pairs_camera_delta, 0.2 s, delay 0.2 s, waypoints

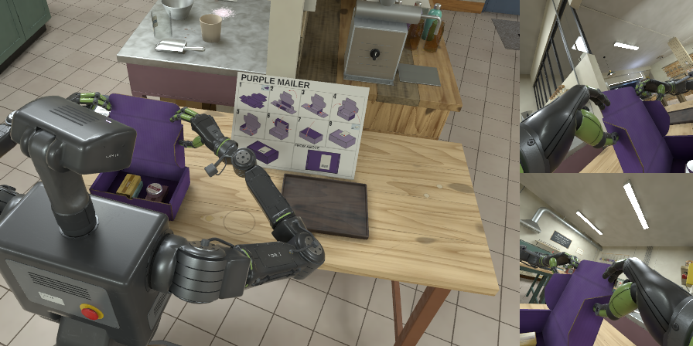R -227 -120 1284, -79 -1 61, -22 -93 -31, 53, tips 16 13 125, 24 82 125, 6 82 126, -10 40 66, -22 39 60. L -453 -162 1310, 86 27 43, -45 81 38, 55, tips 14 -11 125, 24 -81 125, 7 -81 125, -10 -40 66, -22 -39 59. Base. Camera 1051, 5 -71 -70

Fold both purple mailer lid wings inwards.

R: position x=+5 y=+3 z=-4 rotation rx=-1.8 ry=+0.5 rz=+11.6 grip=-3 thumb thumb_x=+2 thumb_y=+3 thumb_z=+0 index index_x=+0 index_y=-1 index_z=+0 middle middle_x=+0 middle_y=+0 middle_z=+0 ring ring_x=+0 ring_y=+0 ring_z=-1 little little_x=+1 little_y=+0 little_z=+0 | L: position x=-2 y=+2 z=-2 rotation rx=-4.6 ry=-1.6 rz=-10.7 grip=+2 thumb thumb_x=+4 thumb_y=+1 thumb_z=+0 index index_x=+0 index_y=+0 index_z=+0 middle middle_x=+0 middle_y=-1 middle_z=+0 ring ring_x=+0 ring_y=+0 ring_z=+0 little little_x=+0 little_y=+0 little_z=+1 | base forward=+0 left=+0 turn_left=+0.0
